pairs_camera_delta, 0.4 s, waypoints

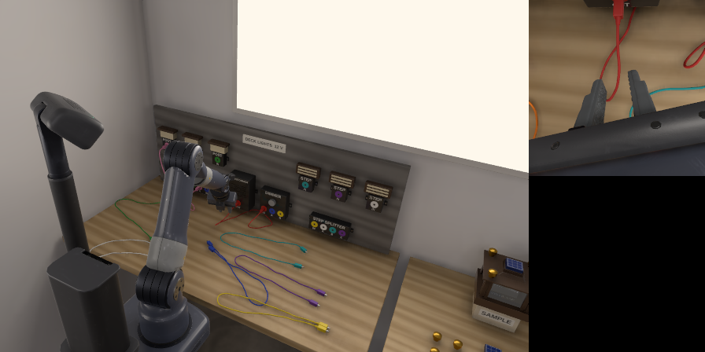R -163 140 1656, 4 53 84, 99 11 -12, 29. Base. Camera 1037, 4 -87 -49

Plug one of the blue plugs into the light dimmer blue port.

position x=-22 y=+46 z=-50 rotation rx=+0.4 ry=-21.0 rz=-12.0 grip=+4 | base forward=+0 left=+0 turn_left=+0.0
